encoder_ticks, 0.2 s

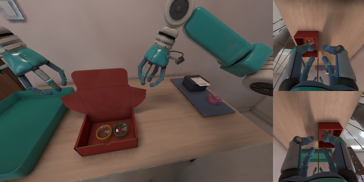R joints 29 34 -23 112 58 -102 -72, 420 -192 1013, 8 31 -95, -52 83 22, 34, tips 0 -24 123, 24 0 123, 0 24 123, -24 0 123. L joints 59 33 -51 78 80 -86 -101, 504 123 1014, -8 -29 -95, 85 48 -22, 35, tips 0 25 124, 24 0 123, 0 -24 123, -24 0 123. Torso joints 592. Base. Head -23 38. Camera 155 -34 1199, 73 -31 -61, -39 -92 0
2383,2430,1782,3321,2708,889,1230,34,0,-24,123,24,0,123,0,24,123,-24,0,123,2720,2424,1462,2938,2955,1069,902,35,0,25,124,24,0,123,0,-24,123,-24,0,123,592,0,0,2048,1784,2478

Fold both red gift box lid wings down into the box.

2383,2430,1779,3321,2706,891,1230,33,0,-23,123,23,0,123,0,23,123,-24,0,123,2719,2424,1461,2939,2954,1071,902,33,0,23,123,23,0,123,0,-23,123,-23,0,123,592,0,0,2048,1784,2478
